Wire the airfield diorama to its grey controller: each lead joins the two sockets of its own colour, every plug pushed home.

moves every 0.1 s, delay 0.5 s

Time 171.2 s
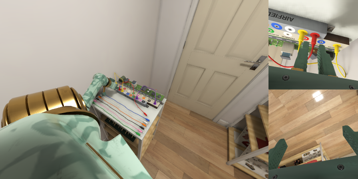C542 R612551194500600499437501577110e565480141 L464630407534578552415501553018e428602311 E550542

L535503472479478500500
L536504473478479498500
L537505474477480497500
L538507475476481496500
L538508476476482494500e518493517
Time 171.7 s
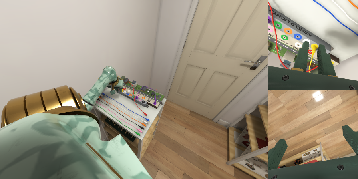C542 R612551194500600499437501577110e565480141 L474626390514594531402508518018e429600315 E550542

L537510476476483492500e520498511
L537512476475484492500e521501506
L535514477474486491500e522503503
L532517478474487491500e523506500
L528521480474488491500e524507497
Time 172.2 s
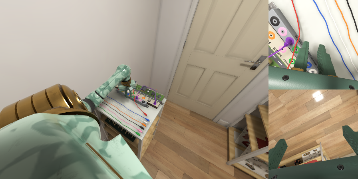C542 R612551194500600499437501577110e565480141 L493629377512599496403511478018e439596327 E550542

L524524482475490492500e525507496
L518522485481492494500
L511518489488495496500
L505510495494498498500
L501504498
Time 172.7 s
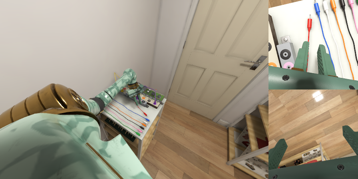C542 R612551194500600499437501577110e565480141 L511637365531585459414507449018e450597330 E550542

hold
hold
L501503499504500502500
L504505496506499504500
L507507492505499504500
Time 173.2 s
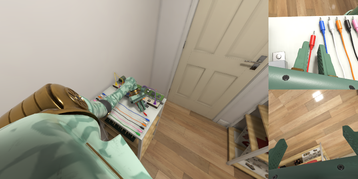C542 R612551194500600499437501577110e565480141 L517645360543569442420499440018e459599328 E550542

L508506490
L506507491
L504507494
L502506497
L501505499
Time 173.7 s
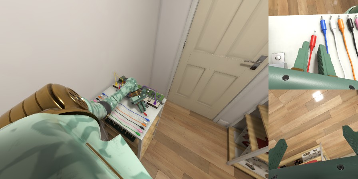C542 R612551194500600499437501577110e565480141 L518647358540574446420500440018e459600327 E550542

hold
L499501500
hold
L499501500500501500482
hold
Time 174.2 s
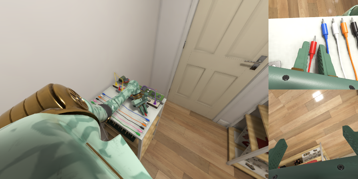C542 R612551194500600499437501577110e565480141 L521650355540575447420499440018e460602324 E550542

L500501500500500500500
hold
hold
hold
L498486503502501500500
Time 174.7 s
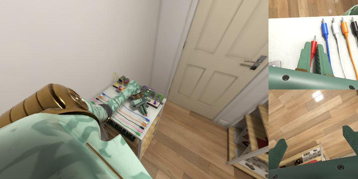C542 R612551194500600499437501577110e565480141 L521651355540574446420500440010e460602324 E550542

L498469508504503498500e491494507
L499452518510507495500e491488514
L501445527516511493500e494483519
L502444536520512492500e499480523
L504447543520512491500e507478524
L505451550521511492500e514477524
L504454554522510493500e519476522
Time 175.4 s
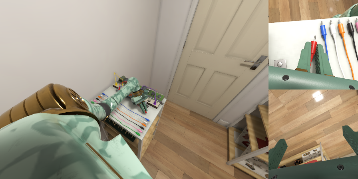C542 R612551194500600499437501577110e565480141 L520643357540576449418504442010e458601325 E550542

L502458557523508493500e522476519
L500460559523507494500e524475517
L495464561524506496500
L489466562524504498500
L482468563524503500500
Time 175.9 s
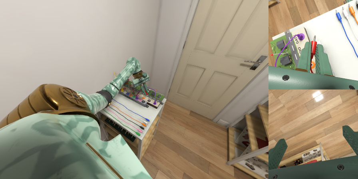C542 R612551194500600499437501577110e565480141 L522615379543585469412533467010e459591337 E550542

L476471562524503501500
L467476561525502503500
L460482557525501505500
L452497546524501507500
L448513532524501509500
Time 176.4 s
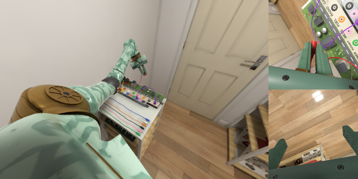C542 R612551194500600499437501577110e565480141 L520596410548588499413548494010e470577346 E550542

L455532509523501510500e466549477
L464545488521501511500e464563463
L471553475520501512500e462564452
L476554470520502512500
L479555470518502512500
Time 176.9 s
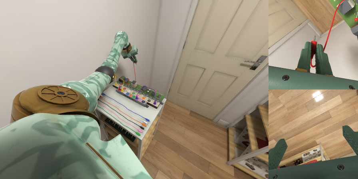C542 R612551194500600499437501577110e565480141 L501588437542584534409539516010e464565352 E550542

L481555473515502510500
L485551479509502507500
L490546484
L494536490
L497527495
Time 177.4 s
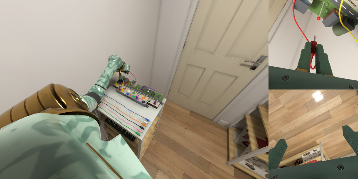C542 R612551194500600499437501577110e565480141 L484611429527572563405511528010e445592333 E550542

L499515498
hold
hold
hold
hold
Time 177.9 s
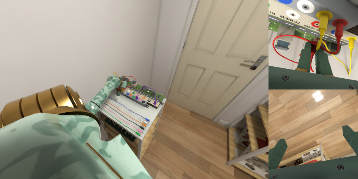C542 R612551194500600499437501577110e565480141 L478634421523567571405500531010e437603316 E550542

L500502500
L500505500
L500508499
L499509499
hold
L500503500
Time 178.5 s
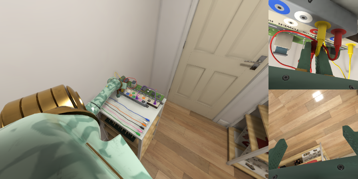C542 R612551194500600499437501577110e565480141 L478637421523567571405500531010e437603315 E550542

hold
hold
L499506499
L499510499
L499516499
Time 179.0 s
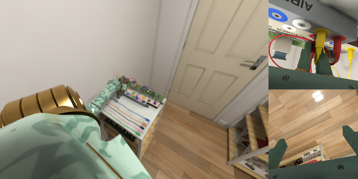C542 R612551194500600499437501577110e565480141 L478640421523567571405500531010e438604315 E550542

L499519499499500500500
L499518498
L499516498
L499509499
L499503499
L500502500
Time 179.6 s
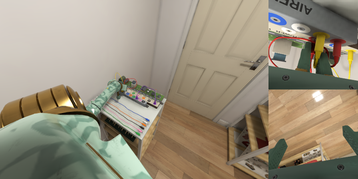C542 R612551194500600499437500577110e565480142 L478641422523566572405500531010e438604316 E550542

L500501500
hold
hold
L500501500500500500510
L500501500500500500508
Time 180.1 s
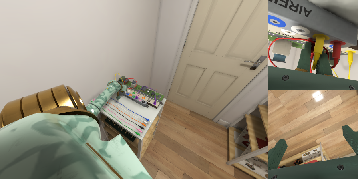C542 R612551194500600499437501577110e565480141 L478641421524566572405500531010e437604314 E550542

hold
L499500500
L499498500
L500489502
L501481505
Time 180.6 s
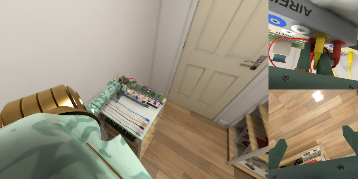C542 R612551194500600499437501577110e565480141 L478642421524566571405500531019e438604315 E550542

L501484505
L501493504
hold
hold
hold
L501499499500500500490
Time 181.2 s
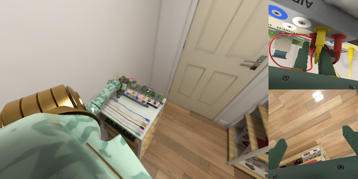C542 R612551194500600499437501577110e565480141 L478638422523566571405500531018e437603316 E550542

hold
L500500500
hold
L499502500
L499505500
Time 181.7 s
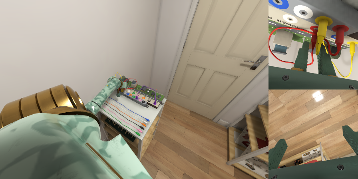C542 R612551194500600499437501577110e565480141 L479636423523566571405500531018e438603317 E550542

L499511499
L499517498
L498520498
hold
L499512499
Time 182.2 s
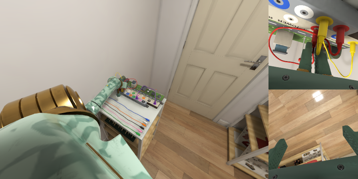C542 R612551194500600499437501577110e565480141 L479636423524566571405500531007e438603317 E550542

L499505500
L500501500
hold
hold
hold
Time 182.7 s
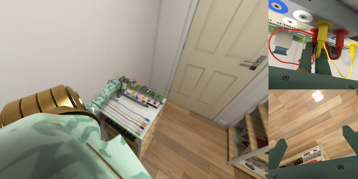C542 R612552194500600499437500577110e565480142 L479638423524564573405501531008e438603317 E550542

hold
L499501499499500501511
hold
hold
L500499500
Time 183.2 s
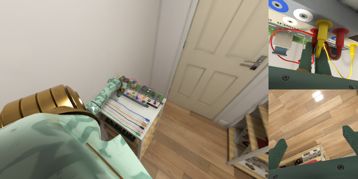C542 R612551194500600499437501577110e565480141 L479637423523566571405500531007e438603317 E550542

hold
hold
hold
L496489490
L492478478
L488467465e481506473
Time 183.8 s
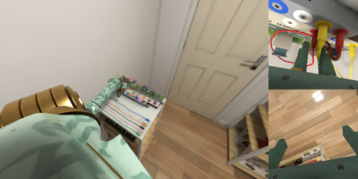C542 R612551194500600499437501577110e565480141 L479638422523567571405500531018e438603317 E550542

L486462459500500501500e479504472
L487468466497505509500
L489478477493511518500
L490483484491514523500
L488485484491515525500
L485487485491515525500
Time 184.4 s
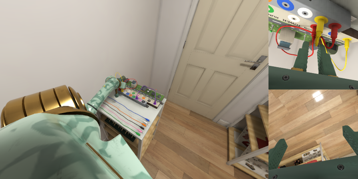C542 R612551194500600499437501577110e565480141 L476630414523567571405500531018e433604311 E550542

L481491487491515525500
L478497492491515525500
L477504496491515524500
L478509500491515524500
L479512501491515524500
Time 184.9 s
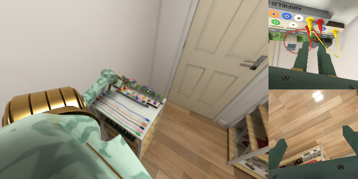C542 R612551194500600499437501577110e565480141 L470618401513579561415477548018e422597312 E550542

L481513502491515525500
L482514502492514524500
L483515502492514524500
L484516502492515524500
L485516503491515524500
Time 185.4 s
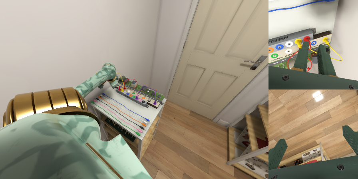C542 R612551194500600499437501577110e565480141 L460618398490587548447455572018e415586321 E550542

L487517503491514524500
L488517504492514524500
L488518504492515523500
L489518504492515523500
L490518504492515524500
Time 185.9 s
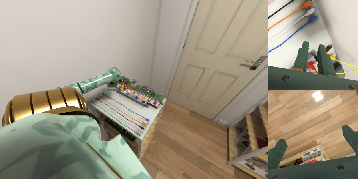C542 R612551194500600499437501577110e565480141 L451626399463583541490452587018e416578329 E550542

L491519505492515524500
L492519505492514523500
L493518505494512519500
L494516504496509514500
L496509502498505507500
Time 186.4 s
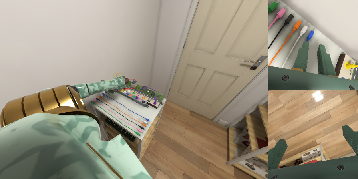C542 R612551194500600499437501577110e565480141 L444635401441569542531471590018e423579333 E550542

L499503500499502502500
L500500500
hold
L499500501
L495501504
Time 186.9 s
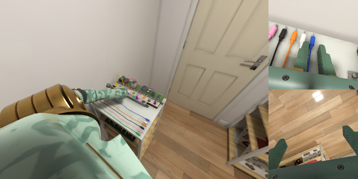C542 R612551194500600499437501577110e565480141 L439645404429549550556498583018e431585334 E550542

L490503508
L487505510
L487506509
L491507506
L495507503
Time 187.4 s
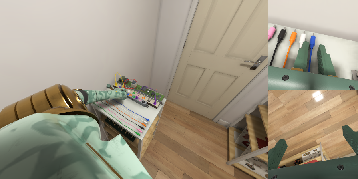C542 R612551194500600499437501577110e565480141 L439646405429549551558500582018e431585334 E550542

L498507501
L499505500
L500502500
L500501500500500500482
hold
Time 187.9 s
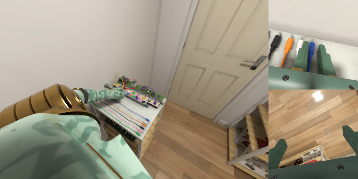C542 R612551194500600499437501577110e565480141 L434649409429548551558500582018e432584335 E550542

hold
hold
hold
hold
L501488499500498498500
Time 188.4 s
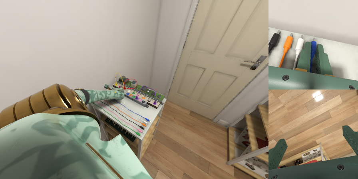C542 R612551194500600499437501577110e565480141 L433651409429548551558499582011e433585335 E550542

L503475499501494495500
L504467500503487490500
L505467499505481485500
L506468501506478482500
L508469503507478482500
L510470504508479482500
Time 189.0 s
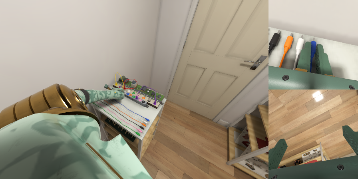C542 R612551194500600499437501577110e565480141 L434649409429549550557499582011e432585335 E550542

L512470505509479482500
L513471506509479481500
L515473508509480480500
L517474510510481480500
L518476511510482480500
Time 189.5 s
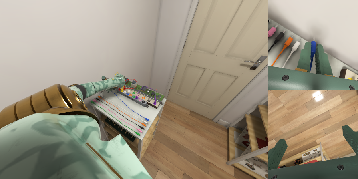C542 R612551194500600499437501577110e565480141 L437633409431564533526480594011e430580337 E550542

L520478512510483479500
L522481514510484479500
L524484516510484478500
L526488516511485477500
L526498516511485477500
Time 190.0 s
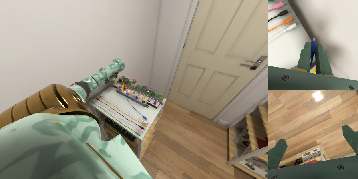C542 R612551194500600499437501577110e565480141 L444618413447582522482464591011e434579340 E550542

L525508516510486477500
L520519514509487476500
L516527510509488475500
L511532506509488475500
L508534504508488476500
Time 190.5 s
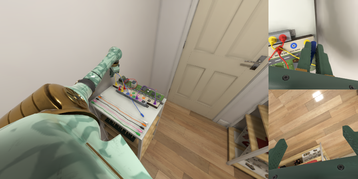C542 R612551194500600499437501577110e565480141 L456609420475594526442465573011e440577343 E550542

L505537503506492484500
L503538502504496492500
L501533501
L500525500
L500513499
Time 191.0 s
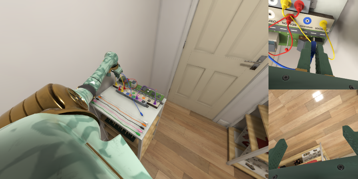C542 R612551194500600499437501577110e565480141 L466619426509592538415487552011e439584338 E550542

hold
hold
hold
L500503500
L500506500
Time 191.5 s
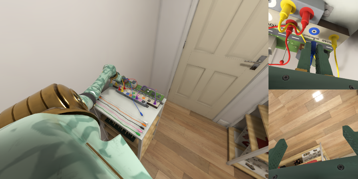C542 R612551194500600499437501577110e565480141 L468635428520587545410498544011e440591333 E550542

L500508500
L500508499
L500505499
hold
hold
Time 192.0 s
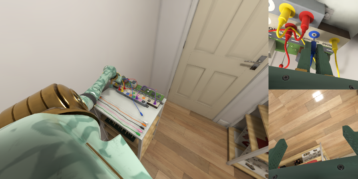C542 R612551194500600499437501577110e565480141 L468637428520587545410498544011e440591333 E550542

L500505500499500500500
L500509499
L499513499
L499516498
L499514498
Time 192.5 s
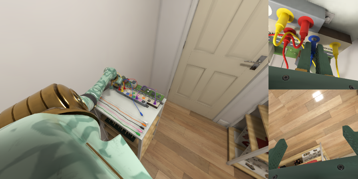C542 R612551194500600499437501577110e565480141 L468640428520587545410498544011e441592332 E550542

L499511498
L499505499
L500499499497500501510
L500497499498500501508
hold
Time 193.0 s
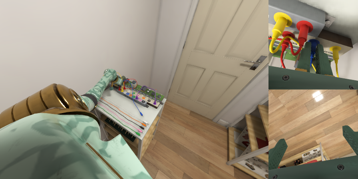C542 R612551194500600499437500577110e565480141 L468642428521586546410498544011e441592333 E550542

L500497500
hold
hold
hold
hold
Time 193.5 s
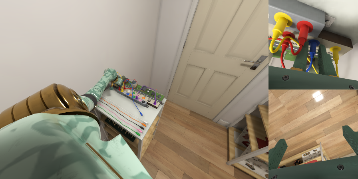C542 R612551194500600499437501577110e565480141 L468642427520587544410498544019e441592332 E550542

L497486492
L494471485
L491457477499498500500
L490450470496495499500
L496453462490489499500
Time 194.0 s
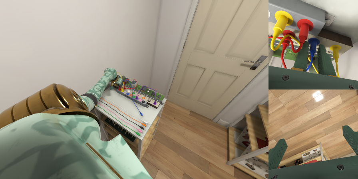C542 R612551194500600499437501577110e565480141 L468642428520587544410498544019e442592332 E550542

L505462456484482499500
L516477452480478498500
L525490449478478497500
L532501449477479496500
L537507452477480496500
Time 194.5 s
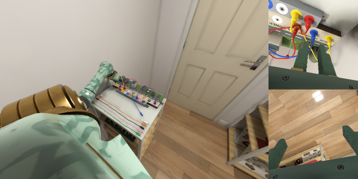C542 R612551194500600499437501577110e565480141 L464623417518589542408500540019e433593328 E550542

L541512455475482495500e502488512
L543515457474483495500e509493512
L544519459473485495500e515498510
L544521461472486495500e521504508
L543525464472488495500e527510504
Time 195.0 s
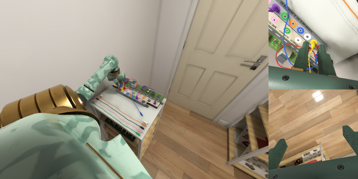C542 R612551194500600499437501577110e565480141 L475616392512598514401512502019e429589329 E550542

L541529468472489495500e532514501
L534532475474491496500e535514499
L525533481477493498500e534513498
L515529488483495499500e528510498
L507523494490497499500e520506498
